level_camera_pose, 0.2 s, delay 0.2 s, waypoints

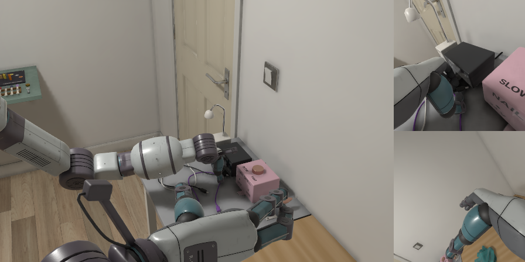R 43 383 453, 21 26 94, 98 -2 -21, 119, tips 21 -14 152, 30 130 154, 6 130 155. L 82 995 1304, 22 98 0, 4 -1 -100, 12, tips 24 -35 133, 26 -81 135, 9 -54 93. Base. Camera 994, -1 51 86, 100 1 0
R511596363521526594598498479119t500500500i500500500m500500500 L520749576522598500504499400012t500500500i500500500m500500500 B500500500

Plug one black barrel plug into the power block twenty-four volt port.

L521749576522598500504499400012i500499500
